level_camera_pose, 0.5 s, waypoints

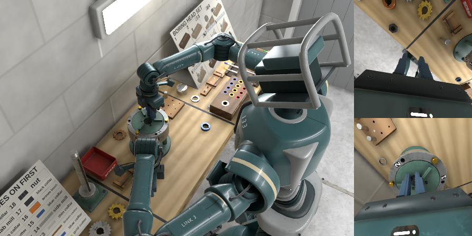R -103 1059 931, 0 100 0, 65 0 -76, 12. L -87 1020 589, 0 100 0, 0 0 100, 30. Base. Camera 1219, 0 76 65, 100 0 0
R474765483500600500565500424012 L478755397500600500500500600030 B500500500

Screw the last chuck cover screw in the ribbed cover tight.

R474765483500600500595500532012
